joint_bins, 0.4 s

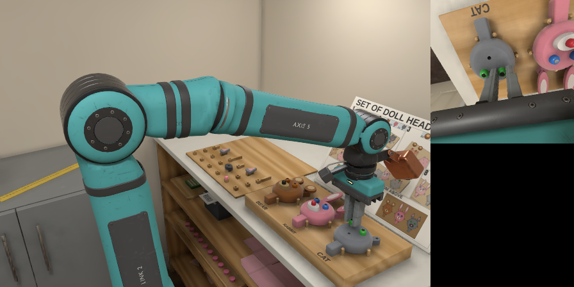R joints -4 -10 118 0 72 -6, 535 35 100, 0 0 -100, -17 98 0, 14. Base. Camera -10 -617 666, 28 87 -41, 95 -32 -3

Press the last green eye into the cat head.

128 129 132 129 122 127 21 128 128 128
